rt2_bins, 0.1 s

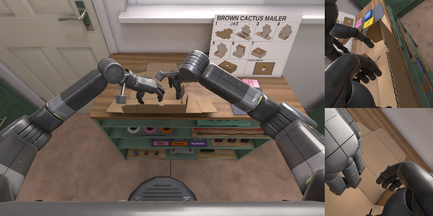R 502 -55 895, -9 -2 -100, 96 27 -9, 60, tips 15 9 124, 21 85 125, 4 84 125, -12 85 122, -27 84 111. L 461 50 879, 8 -6 -100, -20 98 -7, 60, tips 15 -9 124, 21 -84 125, 4 -84 125, -13 -85 122, -28 -87 109. Base. Head 0 55. Camera 75 0 1400, 55 0 -83, 0 -100 0

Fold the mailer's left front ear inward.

0 126 129 130 128 127 142 95 128 128 128 128 128 128 128 128 128 128 128 128 128 128 128 123 132 132 124 124 141 96 128 128 128 128 128 128 128 128 128 128 128 128 128 128 128 128 128 128 128 128
